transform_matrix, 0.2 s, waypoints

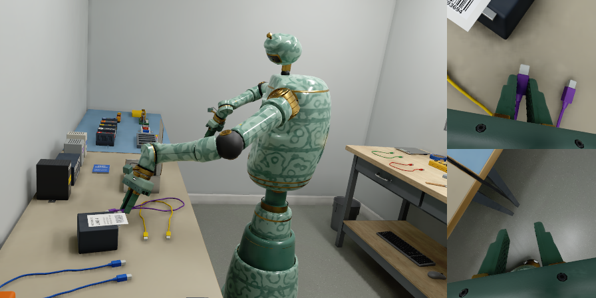R 398 -390 124, 40 -18 -90, -42 -91 -1, 35. L 535 491 52, 29 34 -90, 79 -61 2, 14. Base. Camera 120 1638 627, 9 -96 -26, -99 -12 11
right matrix: 0.815 -0.420 0.400 0.398 -0.380 -0.908 -0.179 -0.390 0.438 -0.006 -0.899 0.124; gripper: 0.035
left matrix: 0.544 0.788 0.287 0.535 0.713 -0.615 0.337 0.491 0.442 0.022 -0.897 0.052; gripper: 0.014
base: 0.000 0.000 0.000

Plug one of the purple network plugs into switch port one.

right matrix: 0.815 -0.420 0.400 0.398 -0.380 -0.908 -0.178 -0.390 0.438 -0.007 -0.899 0.124
left matrix: 0.562 0.772 0.298 0.519 0.696 -0.636 0.333 0.475 0.447 0.020 -0.894 0.089; gripper: 0.000
